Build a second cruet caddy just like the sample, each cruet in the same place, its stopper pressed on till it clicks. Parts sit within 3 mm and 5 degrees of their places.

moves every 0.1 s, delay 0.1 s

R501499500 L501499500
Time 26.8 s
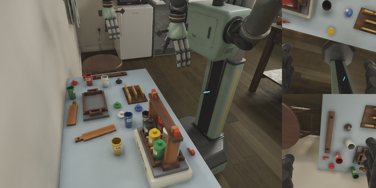C534 R450590544499600500545500411126t500425645i523574647m500574647r477574647e502515598 L530585445501600500456500590126t500576645i523426647m500426647r477426647e598511416

R501498500 L501498500
R501494501e499495498 L501494500e498495500
R502487501e499489498 L502488500e498488500
R502482500e499483498 L502482501e498483500
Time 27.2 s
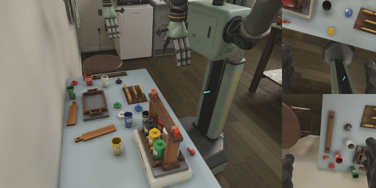C534 R450586544500600500545500411126t500425645i523574647m500574647r477574647e503513598 L530581445501600500456501590126t500576645i523426647m500426647r477426647e598509416

R502478500e499480497 L502478501e498480501
R501473500e500477495 L501474500e498477502
R501474500e500477496 L501474500e498477502
R501476500e499478497 L501476500e498478501
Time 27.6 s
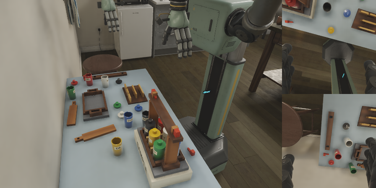C534 R450577544499600500545500411126t500425645i523574647m500574647r477574647e503503597 L530572445501600500456500590126t500576645i523426647m500426647r477426647e598499416

R501478500e499479497 L501478501e498479501
R501478500e499479497 L501478501e498479501
R502479501e498480498 L501479500e498480500
R502479501e498480498 L501479500e498480500
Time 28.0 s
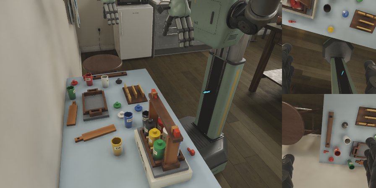C534 R450567544500600500545500411126t500425645i523574647m500574647r477574647e503493597 L530562445501600500456500590126t500576645i523426647m500426647r477426647e598490416

R501479500e499480497 L501479500e498480500
R501478500e499480497 L502479501e498479501
R501478500e499480497 L502479501e498479501
R502479500e499480498 L501479500e498480500
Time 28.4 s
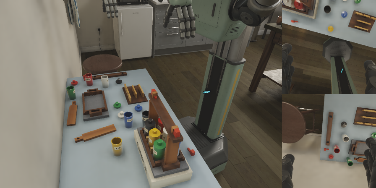C534 R450558544500600500545500411126t500425645i523574647m500574647r477574647e503484597 L530553445501600500456501590126t500576645i523426647m500426647r477426647e598481416

R502479500e499480497 L501478500e498480500
R501480501e498481498 L501480500e498481500
R501479501e498481497 L501480500e498480500
R501478500e499480497 L502479501e498479500
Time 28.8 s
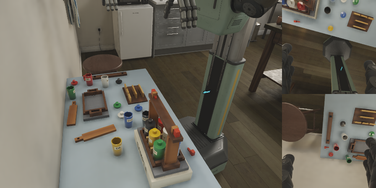C534 R450548544500600500545500411126t500425645i523574647m500574647r477574647e503475597 L530543445501600500456500590126t500576645i523426647m500426647r477426647e598472416

R502480500e498480497 L502480501e498480500
R502483500e497482499 L501483500e497482499
R501489501e497487499 L501489500e497486498
R501495501 L501494500
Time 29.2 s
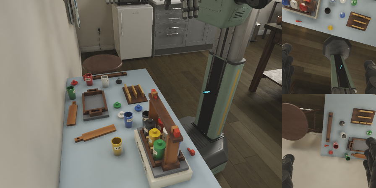C534 R450542544499600500545500411126t500425645i523574647m500574647r477574647e502468598 L530537445501600500456500590126t500576645i523426647m500426647r477426647e598464416

hold
hold
hold
R502498500 L502499501
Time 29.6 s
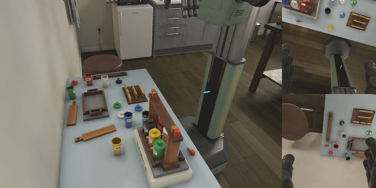C534 R450542544500600500545500411126t500425645i523574647m500574647r477574647e503467598 L530537445501600500456500590126t500576645i523426647m500426647r477426647e598464416

hold
R501498501
R501498503
R501497505500501501500
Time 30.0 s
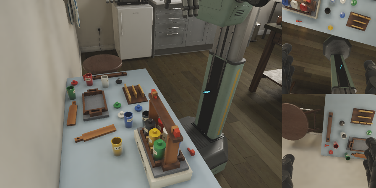C534 R450542545500600500545500411126t500425645i523574647m500574647r477574647e503467598 L530537445501600500456500590126t500576645i523426647m500426647r477426647e598464416

R500496508
R500494511499501501500
R500493514498502501500
R500492517499503501500e506496509
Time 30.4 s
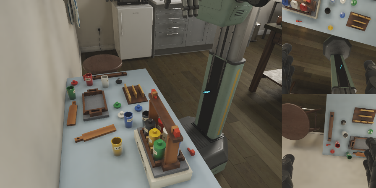C534 R449539550498600498542499409126t500425645i523574647m500574647r477574647e504467602 L530537445501600500456500590126t500576645i523426647m500426647r477426647e598464416

R499492519499503501500e508494509
R500491521498502501500e509496512
R501491524498503501500e510498516
R501491526498503502500e510498518
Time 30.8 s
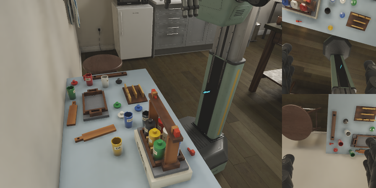C534 R448537558497600496539498408126t500425645i523574647m500574647r477574647e509465609 L530537445501600500456500590126t500576645i523426647m500426647r477426647e598464416

R502492527497503502500e511498519
R504493529497504501500e513500521
R505494530496504500500e513501521
R506495530496504500500e514503523
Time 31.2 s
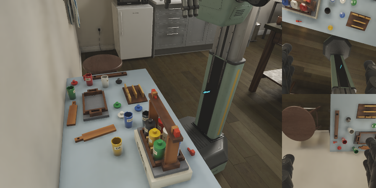C534 R449534571495599491534493406126t500425645i523574647m500574647r477574647e515465620 L530537445501600500456500590126t500576645i523426647m500426647r477426647e598463416

R507497529495503501500e515505524
R509499529494503500500e516507526
R511501528493503499500e516509526
R512503525493502499500e516511526
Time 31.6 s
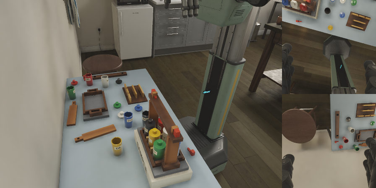C534 R452534583494598482529485406126t500425645i523574647m500574647r477574647e522469632 L530537445501600500456500590126t500576645i523426647m500426647r477426647e598463416

R514506522493502499500e515515526
R514509519492501499500e515518526
R515512516491500499500e514520525
R515513511490499499500e512522524
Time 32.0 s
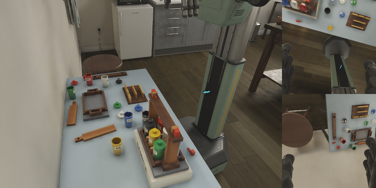C534 R457538592495595470528472408126t500425645i523574647m500574647r477574647e529477644 L530537445501600500456500590126t500576645i523426647m500426647r477426647e598464416

R514513507490498499500e510524522
R513514503490498499500e508526519
R513515499490497499500e507528518
R512514494490496500500e505529516
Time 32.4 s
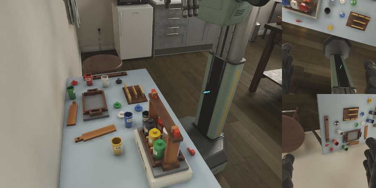C534 R462544593498589455531458415126t500425645i523574647m500574647r477574647e534489654 L530537445501600500456500590126t500576645i523426647m500426647r477426647e598464416

R511514488490495500500
R511514483490493500500
R512513478490492501500e495532508
R512512473490491501500e492534506
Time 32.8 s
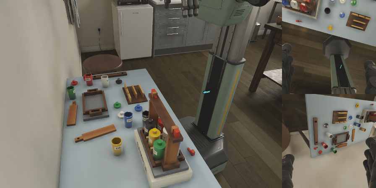C534 R466551586502581442539446425126t500425645i523574647m500574647r477574647e533502659 L530537445501600500456500590126t500576645i523426647m500426647r477426647e598463416

R512510469490490502500e489533502
R513508466491488502500e484531498
R514504462491487502500e481528496
R515502459492486503500e478526492
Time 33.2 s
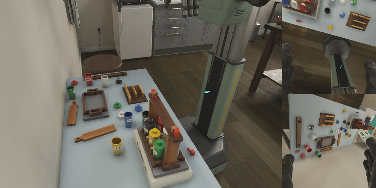C534 R472554572511573432552437441126t500425645i523574647m500574647r477574647e528515658 L530537445501600500456501590126t500576645i523426647m500426647r477426647e598463416

R516499457492486504500
R519498457493485504500e477521487
R521496457494484505500e474516484 Le498500500
R522493458495483506500e472511482
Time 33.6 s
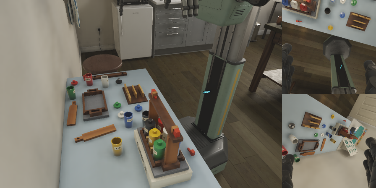C534 R479554553523567429567436462126t500425645i523574647m500574647r477574647e518523653 L530537445501600500456501590126t500576645i523426647m500426647r477426647e598463416

R523492460496483507500e473505481
R525492461497483507500e474501478
R526491465499483507500e473494477
R527492468500483508500e474491476
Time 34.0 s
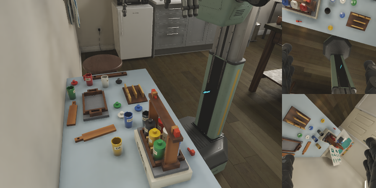C534 R491550535535568435582444486126t500425645i523574647m500574647r477574647e507523644 L530537445501600500456501590126t500576645i523426647m500426647r477426647e598463416

R527493470500484509500e478488476
R526494474501484509500e479485475
R526494478502484509500e481480475
R525496483503485509500e484479477
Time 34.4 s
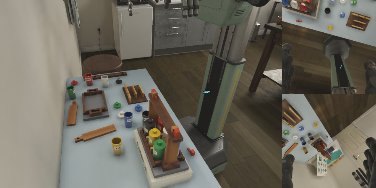C534 R500548525540573444589454503126t500425645i523574647m500574647r477574647e498517634 L530537445501600500456501590126t500576645i523426647m500426647r477426647e598464416

R524498486504486510500e487475478
R522499489505487510500e489474478
R519500492505488510500e493472479
R517501495505489510500e496471480
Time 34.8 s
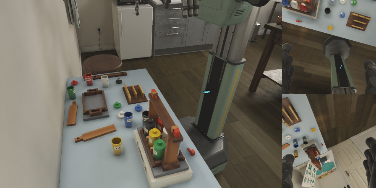C534 R509549521538582458593467519126t500425645i523574647m500574647r477574647e494505625 L530537445501600500456501590126t500576645i523426647m500426647r477426647e598464416

R515501498506489510500e498469481
R512502500507490510500e500469481
R510503502507492510500e503470483
R508503504506493510500e505472485
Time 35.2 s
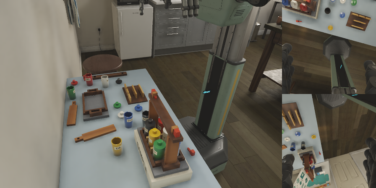C534 R514550521530591471593479530126t500425645i523574647m500574647r477574647e494492617 L530537445501600500456500590126t500576645i523426647m500426647r477426647e598464416

R506503506506493509500e506474487
R503502507507494509500e507474487
R502502508507495509500e510473487
R501502508506496508500e511475489
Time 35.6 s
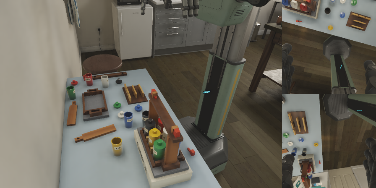C534 R515552524519597482592489537126t500425645i523574647m500574647r477574647e498481612 L530537445501600500456500590126t500576645i523426647m500426647r477426647e598464416

R500501508506496507500e510478491
R499500509506496507500e510480491
R498500509505497507500e510482492
R498500509505498506500e510483494
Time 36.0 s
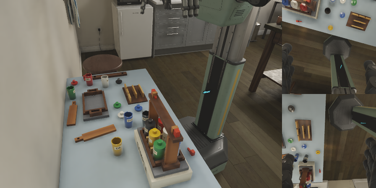C534 R514552527509599491591495541126t500425645i523574647m500574647r477574647e503472609 L530537445501600500456500590126t500576645i523426647m500426647r477426647e598464416

R498499508504499505500e510485494
R498499507504499504500e508488495
R498499507503499504500e507490495
R499499506503499504500e507491496
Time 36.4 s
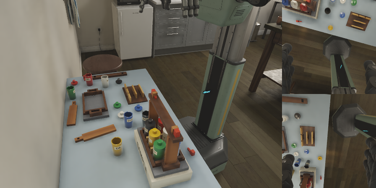C534 R512552531502600497591499542126t500425645i523574647m500574647r477574647e507466607 L530537445501600500456500590126t500576645i523426647m500426647r477426647e598464416

R499499505502500503500e505493496
R500499504502500502500e504495497
Re502497497
hold
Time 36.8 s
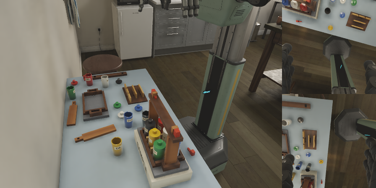C534 R512552532500600499590500543126t500425645i523574647m500574647r477574647e509464607 L530537445501600500456500590126t500576645i523426647m500426647r477426647e598464416

hold
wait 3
R502499501
hold
hold
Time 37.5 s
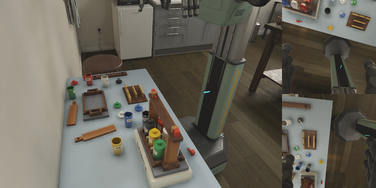C534 R512552532500600499590500543126t500425645i523574647m500574647r477574647e509464607 L530537445501600500456500590126t500576645i523426647m500426647r477426647e598464416

hold
R503513494t500503500i500497500m500497500r500497500 L503511494e504500498
R504528488t500506500i500494500m500494500r500494500 L506526487500499500500e510500497
R503546486501501498500t500509500i500491500m500491500r500491500 L509541479500497501500e510508489
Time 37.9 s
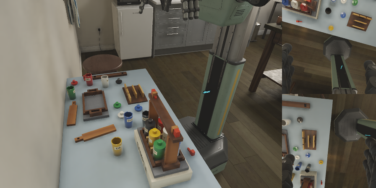C534 R512558530500600500590500543125t500428645i523570647m500570647r477570647e506465602 L531542443501600500456501590126t500576645i523426647m500426647r477426647e600464415

R502558488502502497500t500510500i500490500m500490500r500490500 L511552473500496501500e507520479
R502566492502502496500t500510500i500490500m500490500r500490500 L511557471500495501500
R502565496501502497500t500508500i500489500m500489500r500489500e472535471 L511554473500496501500
R502557500500502498500t500506499i500489499m500489499r500489499e478533477 L510542480499497500500e502528480
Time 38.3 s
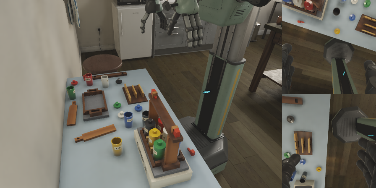C534 R513585525505600503592494540101t500439646i523558647m500558647r477558647e493477587 L535566431501600501450500587126t500576645i523426647m500426647r477426647e603474405

R502542502500501499500t500506499i500489499m500489499r500489499e484526484 L507525489499498500500e500519488
R502524503t500506500i500490500m500490500r500490500e491516491 L505512496e499509494
R501507502499500500500t500508499i500489500m500489500r500489500e497505498
Rt500509499i500489500m500489500r500489500
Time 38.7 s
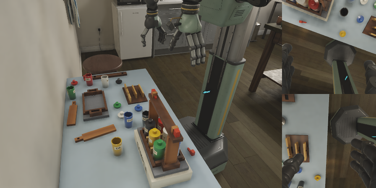C534 R513597526507600503592493539079t500447645i523543646m500543646r477543646e489484583 L537573427501600500449500586126t500576645i523426647m500426647r477426647e604479402

Rt500510500i500488500m500488500r500488500
Rt500510500i500488500m500488500r500488500
Rt500510500i500488500m500488500r500488500
Rt500510500i500488500m500488500r500488500
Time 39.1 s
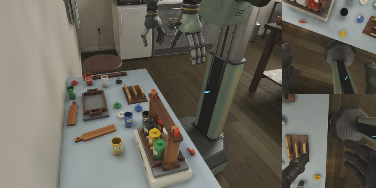C534 R513597526507600503592493539057t500456645i523531647m500531647r477531647e489484583 L537573427501600500449500586126t500576645i523426647m500426647r477426647e603479402

R500499501t500510500i500488500m500488500r500488500 L501498502
Rt500511500i500489500m500489500r500489500
Rt500512500i500495500m500495500r500495500
Rt500512500i500496500m500496500r500496500
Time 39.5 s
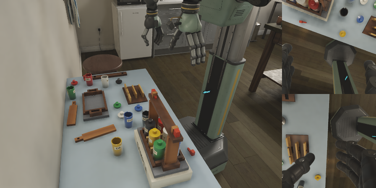C534 R513597526507600503592493539033t500468645i523518647m500518647r477518647e489484583 L537573427501600500449500586126t500576645i523426647m500426647r477426647e603479402

Rt500512500
Rt500506500i500499500m500499500r500499500
Rt500506498i500495499m500495499r500495499
Rt500501500i500499500m500499500r500499500
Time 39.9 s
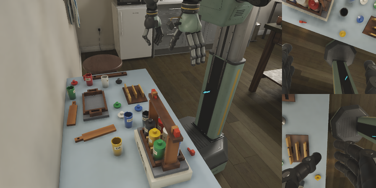C534 R513597526507600503592493539021t500477645i523516646m500516646r477516646e489484583 L537573427501600500449500586126t500576645i523426647m500426647r477426647e603479402

Rt500504500
hold
Rt500501500i500499500m500499500r500499500 B502502499
Rt500508498i500496499m500496499r500496499 B505503497
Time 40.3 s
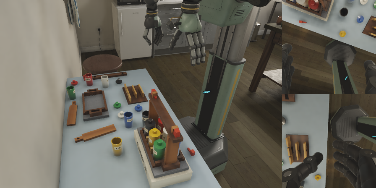C534 R513597525507600503592493539017t500480645i523515646m500515646r477515646e489484583 L537573427500600500449500586126t500576645i523426647m500426647r477426647e603479402

Rt500501500i500501500m500501500r500501500 B507504496
Rt500501500 B507505497
Rt500499501 B507505497
B506503497
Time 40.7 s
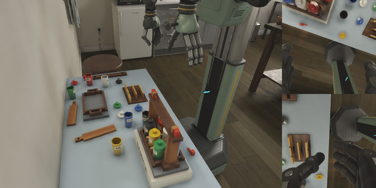C534 R510597523507600503592492538016t500482645i523516646m500516646r477516646e488484581 L533573424501600500450500586126t500576645i523426647m500426647r477426647e600479399

B503502498
hold
hold
hold
